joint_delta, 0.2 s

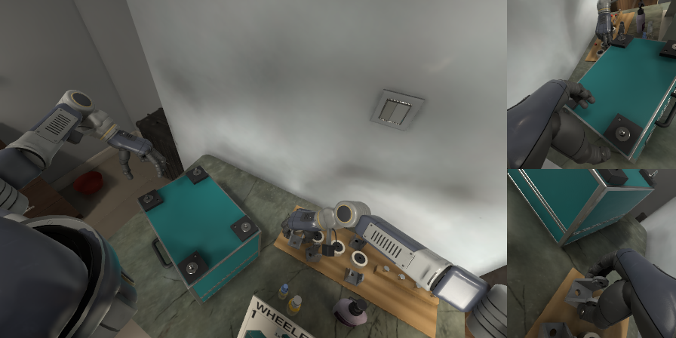R joints 24 55 -95 66 88 -45 -52, 472 19 81, 0 0 -100, 8 100 0, 35, tips 15 20 124, 23 71 125, 6 71 125, -10 42 56, -22 42 51. L joints 76 81 -87 48 119 -97 -82, 406 496 274, -23 -13 -97, -51 86 0, 72, tips 15 -3 125, 24 -90 125, 7 -90 125, -10 -40 66, -22 -39 59. Torso joints 670. Base. Camera 108 30 781, 63 24 -74, 36 -93 0

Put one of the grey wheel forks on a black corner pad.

R485557512546533445505485t501525494i499487497m500489496r500502499l500500500 L500500500499500499500501t500500500i500500500m500500500r500500500l500500500 B500500500
